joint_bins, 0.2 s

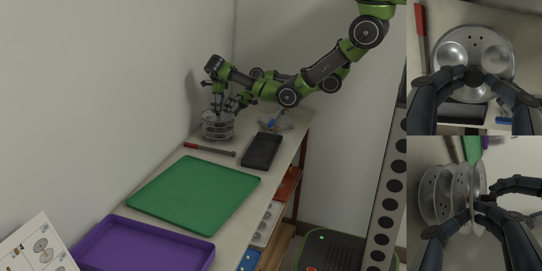R joints -9 18 76 30 -76 -61, 650 41 115, 37 89 -26, 10 24 97, 0, tips 0 -9 145, 12 6 146, -12 6 146. L joints -5 35 70 40 -96 106, 676 101 145, 0 0 -100, 7 -100 0, 27, tips 0 23 145, 12 -21 147, -12 -21 146. Torso joints 708. Base. Camera -5 1887 964, 35 -82 -45, -92 -40 2

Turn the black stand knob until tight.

128 128 128 128 128 128 0 128 128 128 128 128 128 128 128 128 128 128 128 128 128 128 16 128 105 117 128 145 120 128 145 121 128 128 128 128
